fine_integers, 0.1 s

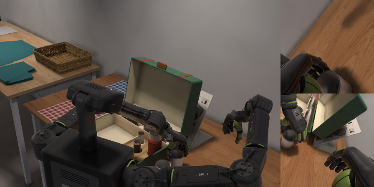R 441 -415 241, 0 1 -100, 65 76 1, 56, tips 15 11 124, 21 82 125, 4 82 126, -13 83 122, -28 84 109. L 415 -197 84, 1 1 -100, -71 70 0, 61, tips 15 -8 125, 21 -84 126, 4 -84 126, -13 -80 121, -27 -79 109. Base. Camera -748 -580 1021, 80 39 -46, 45 -89 1
44108,-41486,24145,-10939,-29423,-110,5581,1509,1123,12439,2115,8188,12545,396,8221,12565,-1270,8252,12210,-2774,8398,10922,41508,-19737,8374,-12100,28863,47,6101,1516,-776,12462,2132,-8368,12585,382,-8386,12555,-1257,-7985,12146,-2728,-7916,10924,0,0,0

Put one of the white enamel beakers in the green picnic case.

44106,-41489,24143,-10938,-29422,-111,5570,1497,1095,12438,2120,8191,12543,397,8234,12567,-1267,8268,12212,-2765,8397,10923,41502,-19750,8382,-12101,28860,54,4601,1513,-1880,12412,2032,-8197,12584,384,-8219,12499,-1257,-8154,12140,-2719,-8257,10910,-13,-2,1
